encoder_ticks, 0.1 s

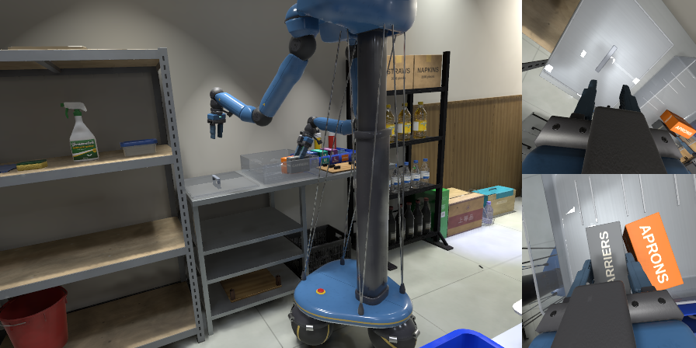R joints 0 -11 110 28 -88 -67, 409 -115 907, 18 46 -87, 93 -37 0, 56. L joints 8 34 85 0 -110 0, 642 299 1076, 17 2 -99, 14 -99 0, 42. Torso joints 788. Base. Camera -793 1299 1234, 72 -66 -22, -68 -72 -7
2054,1927,3294,2363,1049,1282,56,2145,2438,3015,2049,802,2047,42,788,0,0,2048

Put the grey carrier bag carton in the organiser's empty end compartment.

2054,1931,3347,2364,998,1308,52,2145,2438,3016,2050,801,2047,42,788,0,0,2048
